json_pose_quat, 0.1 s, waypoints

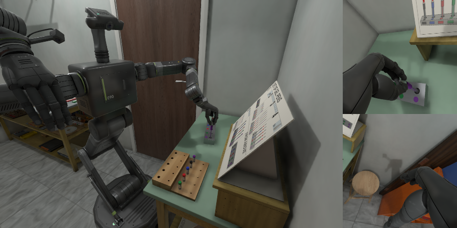R 370 -362 436, 0 0 -100, 100 0 0, 96, tips 15 -12 123, 21 106 124, 4 106 125, -13 107 122, -28 104 102. L 470 339 140, 9 -3 -100, -57 -82 -3, 2, tips 17 -38 124, 24 -57 125, 6 -53 124, -10 -42 58, -22 -42 52. Base. Camera 797 -464 589, -56 72 -42, 79 61 -2
{"right": {"position": [0.370, -0.362, 0.436], "rotation": [0.002, -0.707, -0.707, 0.000], "gripper": 0.096, "thumb": [0.015, -0.012, 0.123], "index": [0.021, 0.106, 0.124], "middle": [0.004, 0.106, 0.125], "ring": [-0.013, 0.107, 0.122], "little": [-0.028, 0.104, 0.102]}, "left": {"position": [0.470, 0.339, 0.140], "rotation": [0.002, 0.953, -0.300, 0.050], "gripper": 0.002, "thumb": [0.017, -0.038, 0.124], "index": [0.024, -0.057, 0.125], "middle": [0.006, -0.053, 0.124], "ring": [-0.010, -0.042, 0.058], "little": [-0.022, -0.042, 0.052]}, "base": [0.000, 0.000, 0.000]}

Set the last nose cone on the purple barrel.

{"right": {"position": [0.370, -0.363, 0.436], "rotation": [0.000, -0.707, -0.707, 0.001]}, "left": {"position": [0.469, 0.340, 0.141], "rotation": [0.018, 0.818, -0.572, 0.052], "gripper": 0.000, "thumb": [0.017, -0.045, 0.122], "index": [0.022, -0.052, 0.124], "middle": [0.006, -0.052, 0.124], "ring": [-0.010, -0.042, 0.059], "little": [-0.021, -0.042, 0.052]}, "base": [0.001, 0.000, 0.000]}
